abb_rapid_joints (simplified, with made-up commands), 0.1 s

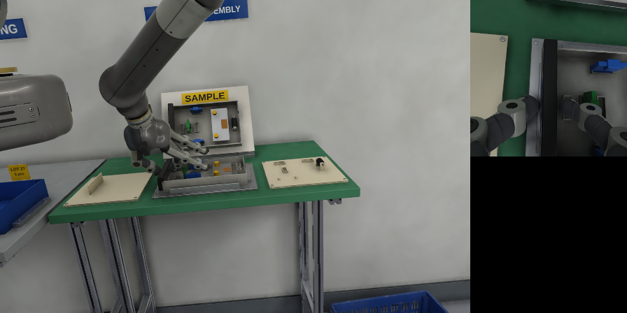R joints 29 74 54 140 50 -59 9, 435 245 46, 39 33 -86, 77 -63 10, 22, tips 0 -24 175, 30 116 165, 0 22 178, -30 116 164. Torso joints 853. Base. Camera 48 -560 338, 59 75 -31, 76 -64 -8
MoveAbsJ [29.0,73.8,54.4,139.9,49.8,-59.3,8.6], v10, fine, tool0;
g_MoveTo 22.1;
Set_thumb [0.0,-23.6,175.2];
Set_index [30.3,115.9,164.6];
Set_middle [0.0,21.7,177.7];
Set_ring [-30.3,116.2,164.4];
Set_torso [853.3];
Set_base [0.0,0.0,0.0];

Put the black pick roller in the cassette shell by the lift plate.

MoveAbsJ [29.6,70.9,56.2,141.1,52.0,-58.1,8.1], v150, fine, tool0;
g_MoveTo 22.9;
Set_thumb [0.0,-23.9,175.1];
Set_index [30.3,120.9,160.8];
Set_middle [0.0,21.8,177.6];
Set_ring [-30.3,120.5,160.9];
Set_base [0.1,0.0,0.0];
